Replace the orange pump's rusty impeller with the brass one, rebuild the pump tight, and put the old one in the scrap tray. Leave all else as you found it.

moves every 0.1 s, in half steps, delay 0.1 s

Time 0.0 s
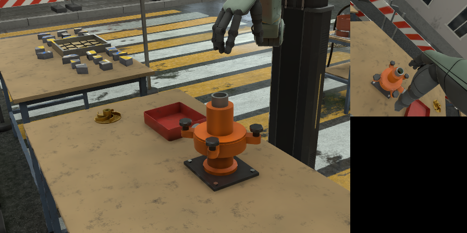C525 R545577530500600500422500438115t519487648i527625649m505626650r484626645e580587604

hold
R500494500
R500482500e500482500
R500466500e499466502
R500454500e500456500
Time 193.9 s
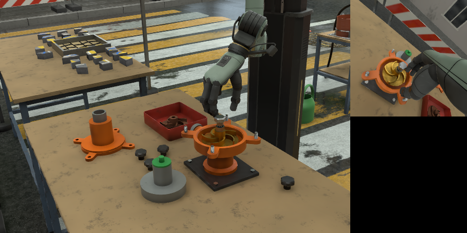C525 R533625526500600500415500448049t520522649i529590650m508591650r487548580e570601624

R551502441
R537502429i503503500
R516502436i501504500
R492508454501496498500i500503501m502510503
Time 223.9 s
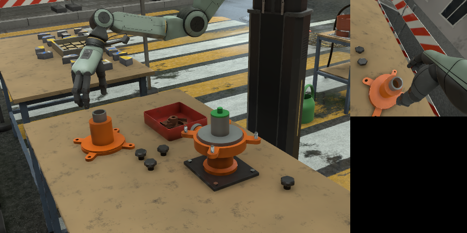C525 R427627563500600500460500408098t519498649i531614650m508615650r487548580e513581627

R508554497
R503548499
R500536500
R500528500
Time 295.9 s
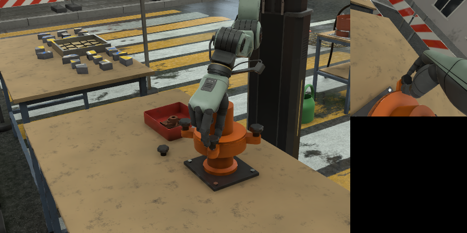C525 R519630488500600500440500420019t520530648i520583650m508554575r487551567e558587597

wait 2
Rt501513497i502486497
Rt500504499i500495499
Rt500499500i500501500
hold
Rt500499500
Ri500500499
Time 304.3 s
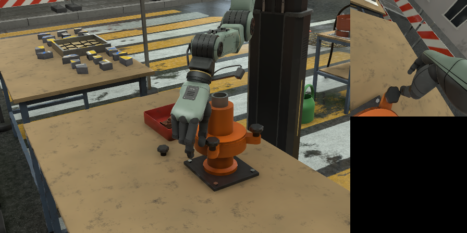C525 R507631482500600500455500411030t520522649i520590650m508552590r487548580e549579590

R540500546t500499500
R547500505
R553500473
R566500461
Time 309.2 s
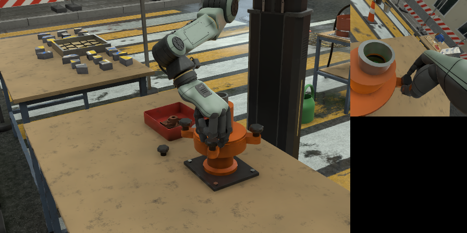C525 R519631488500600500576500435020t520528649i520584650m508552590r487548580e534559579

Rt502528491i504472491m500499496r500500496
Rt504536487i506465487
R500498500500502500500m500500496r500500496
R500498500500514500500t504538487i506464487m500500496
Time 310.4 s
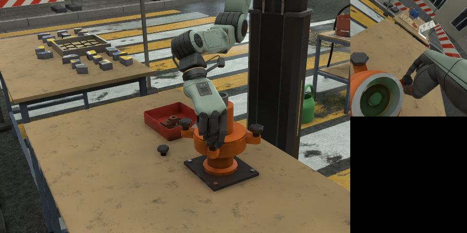C525 R520631488500600500526500403017t512531648i523581650m508553577r487550568e545580593

R496498498499522502500
R496498500499518502500t518538486
R500500500500496500500
Rt520538486i503466487
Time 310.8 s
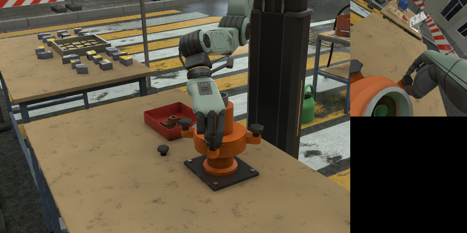C525 R520631488500600500519500402018t511531648i523581650m508554575r487552568e546582595

hold
hold
Rt520539485i505467487
Rt514526493i502477493
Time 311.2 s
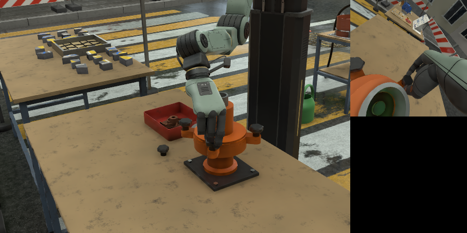C525 R520631488500600500521500402018t513530648i522581650m508554575r487552568e546581594

R499502502t503506499i500494499
Rt499500500i499500500
Rt500499500i499500500
Ri499500500
Rt501499500i500500499
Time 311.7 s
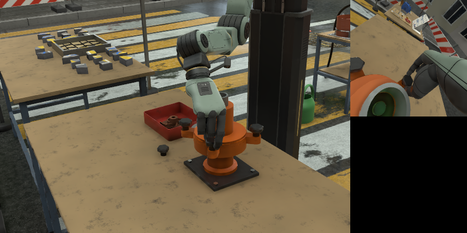C525 R520631488500600500520500402022t511528648i521584650m508554575r487552568e546581594

R500502500t501497500i500503500
R500502500t504491500i500508500m500499505r500498504
R500492500t506492500i499511500m500498509r500497507
R500472500t506496501i499506500m500499510r500497508
R499454502i499501500m499499508r500499507
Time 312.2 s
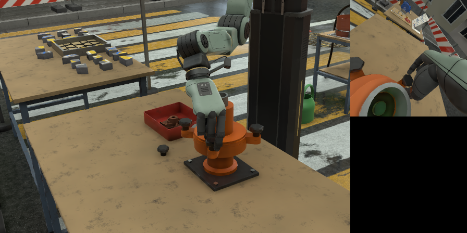C525 R520630489500600500520500402033t516520648i520593650m508553582r487549573e546581594

R496444505i499497500m499500505r500499505
R488444514t501501500m500500503r500500503
R477452529m500500502
R465468545i500499500r500500501
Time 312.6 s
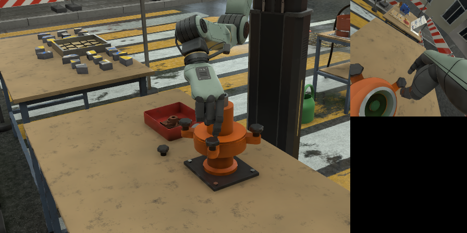C525 R518618491500600500520500402032t519521649i519591650m508552588r487548579e544581595

R455484556
R447496567
R441508576502500501500
R436516580502502501500
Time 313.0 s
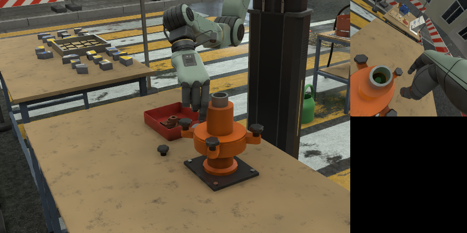C525 R507615504500600499520499402031t519522649i519591650m508552589r487548580e541585603

R435522582
R436526580
R439528575
R443534570
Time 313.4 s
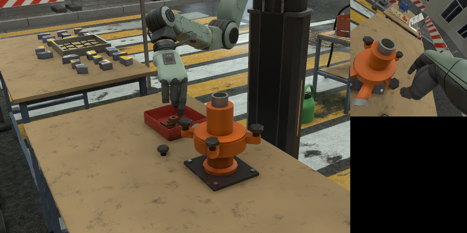C525 R493620522500600499519500402031t519521649i519591650m508552589r487548580e537589613

R449540562
R458548553
R465554543
R472560535500502500500
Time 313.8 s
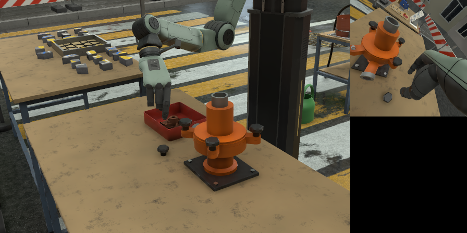C525 R484628534500600500519500402031t519521649i519591650m508552589r487548580e535591618

R479566525
R488564516
R496550507
R499530502
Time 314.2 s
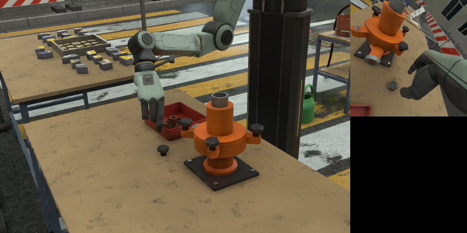C525 R479643540501600500518500402031t519521649i519591650m508552589r487548580e535592622

R500512500
hold
hold
hold
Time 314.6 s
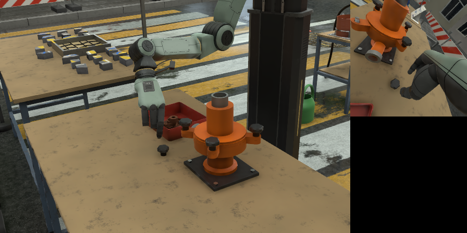C525 R479646540500600500518500402031t519521649i519591650m508552589r487548580e535592623

hold
R506512501
R510526503502498501500
R516542503502496501500
R516552503500496500500
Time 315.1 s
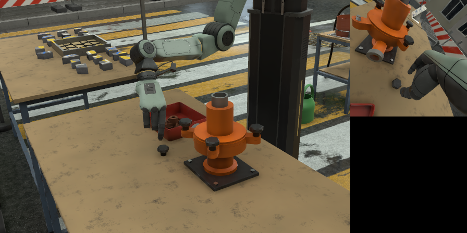C525 R480650540500600501519501402031t519521649i519591650m508552589r487548580e537593623

R512554503
R504548502
R500538500
R500524500
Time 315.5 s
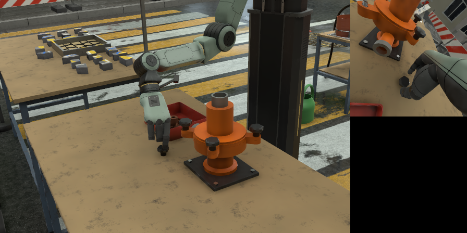C525 R482661541500600501521501402031t519521649i519591650m508552589r487548580e537593623

R500512500
hold
hold
hold
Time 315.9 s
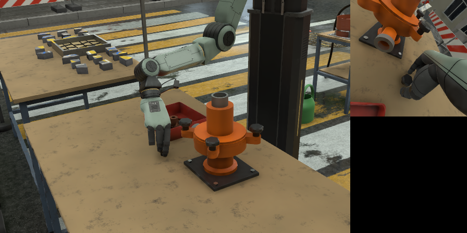C525 R482664541500600500521500402031t519521649i519591650m508552589r487548580e537593623

Rt500502500i500499500
Rt500505500i500495500
Rt500508500i500492500
Rt500510500i501489500
Rt500502500i500498500
Rt501508498i501492498m500500498r500500498
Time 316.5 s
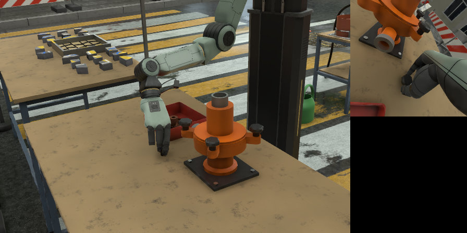C525 R482664541500600500520500402020t519528649i520584650m508552589r487548580e537593623

Rt502515496i502486496m500500496r500500496
Rt502518495i503482495
R500496500i502483496m500500496r500500496
R500480500t501518496i502482496m500500496r500500497
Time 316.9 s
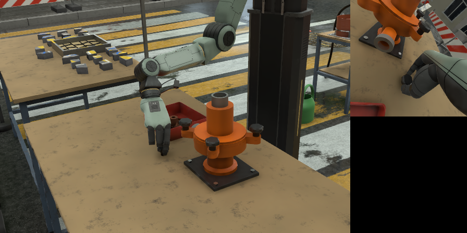C525 R482663541500600500520500402019t520530648i520583649m508552585r487548576e537593623

R502458501m500500496r500500497
R505432503m500500496r500501497
R513416504500498500500
R526410511m500500496r500501497
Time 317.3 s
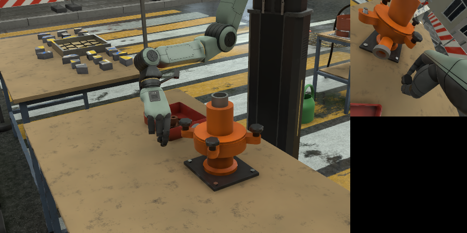C525 R484650541499600500521500402019t519530648i520583650m508552580r487549572e539595624

R540416518
R551432523m500501497r500501497
R561448526
R577460525
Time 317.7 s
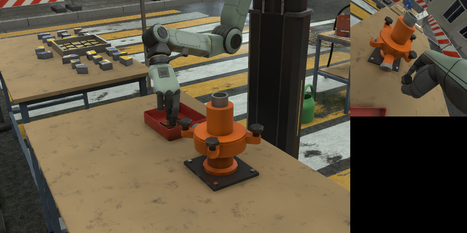C525 R492636545499600500521500402019t519530648i520583650m508553577r487550569e544597628

R590464522m500501499r500502499
R596464509
R597464492
R595466475
